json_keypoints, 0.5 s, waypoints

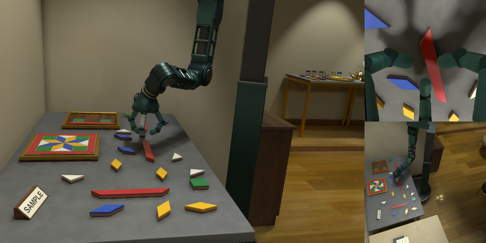R 233 280 43, 1 0 -100, -94 33 -1, 39, tips 0 -28 136, 24 14 136, -24 14 136. Base. Camera -150 1350 419, 22 -94 -27, -97 -24 7
{"arm": {"points": [231.8, 280.5, 163.4, 260.7, 270.3, 43.7, 205.0, 289.8, 43.2], "thumb": [0.0, -27.8, 136.4], "index": [24.1, 13.9, 135.9], "middle": [-24.0, 13.9, 136.1]}, "base": [0.0, 0.0, 0.000]}

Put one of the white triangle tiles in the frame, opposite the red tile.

{"arm": {"points": [117.6, 336.9, 150.8, 147.6, 337.7, 30.9, 88.1, 335.4, 30.8], "thumb": [0.0, -28.0, 136.4], "index": [23.8, 13.4, 135.8], "middle": [-24.2, 14.1, 136.3]}, "base": [0.2, 0.0, 0.000]}
